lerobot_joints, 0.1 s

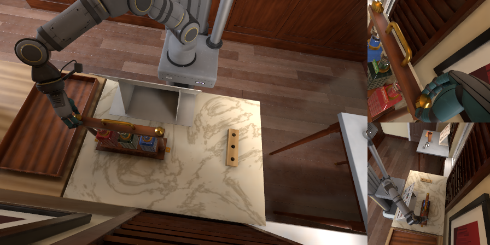R joints 49 40 9 63 31 64 -76, 515 -296 253, 0 0 -100, 92 38 0, 23, tips 12 20 104, 20 55 105, 5 55 105. Torso joints 574. Base. Camera 705 44 802, -39 2 -92, -13 99 8
{"j1.pos": 49.2, "j2.pos": 39.6, "j3.pos": 9.0, "j4.pos": 63.4, "j5.pos": 31.0, "j6.pos": 64.0, "j7.pos": -76.1, "grip.pos": 29, "thumb_x.pos": 12.3, "thumb_y.pos": 19.7, "thumb_z.pos": 104.4, "index_x.pos": 20.0, "index_y.pos": 55.3, "index_z.pos": 105.5, "middle_x.pos": 5.4, "middle_y.pos": 55.3, "middle_z.pos": 105.4, "t1.pos": 574.0, "forward.pos": 0.0, "left.pos": 0.0, "turn_left.pos": 0.0}

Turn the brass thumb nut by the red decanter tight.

{"j1.pos": 44.1, "j2.pos": 30.6, "j3.pos": 3.8, "j4.pos": 77.1, "j5.pos": 30.3, "j6.pos": 48.2, "j7.pos": -58.5, "grip.pos": 9, "thumb_x.pos": 13.1, "thumb_y.pos": 29.4, "thumb_z.pos": 102.3, "index_x.pos": 19.0, "index_y.pos": 51.3, "index_z.pos": 104.5, "middle_x.pos": 5.4, "middle_y.pos": 51.3, "middle_z.pos": 103.5, "t1.pos": 574.0, "forward.pos": 0.0, "left.pos": 0.0, "turn_left.pos": 0.0}
